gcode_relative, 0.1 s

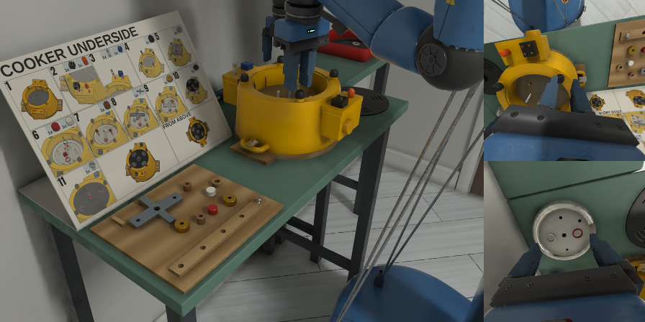R 548 -335 54, 0 0 -100, -98 20 0, 94. L 368 37 164, 2 -1 -100, 51 86 0, 27. Base. Camera 88 840 520, 38 -75 -54, -89 -45 0

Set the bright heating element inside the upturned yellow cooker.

T1 G91 G1 X0.1 Y0.0 Z-10.1
T2 G91 G1 X4.0 Y19.3 Z-3.5 A-0.1 B0.2 C6.1 S27.0
